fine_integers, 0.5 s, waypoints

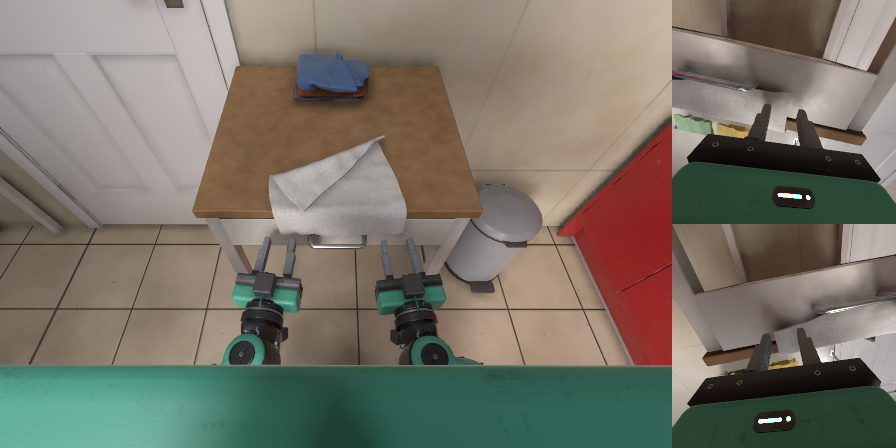R 434 -116 747, 99 11 0, -11 99 -1, 38. L 438 108 746, 99 -11 1, 11 99 -1, 38. Base. Head 0 56. Camera 123 0 1288, 56 0 -83, 0 -100 0
43432,-11646,74722,-955,15690,732,3800,43848,10769,74577,739,15573,-928,3800,0,0,0,9,9773

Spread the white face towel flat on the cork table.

46394,-12353,75783,-794,15711,611,3800,46267,10322,73215,643,15591,-770,3800,-4,-4,0,9,9757
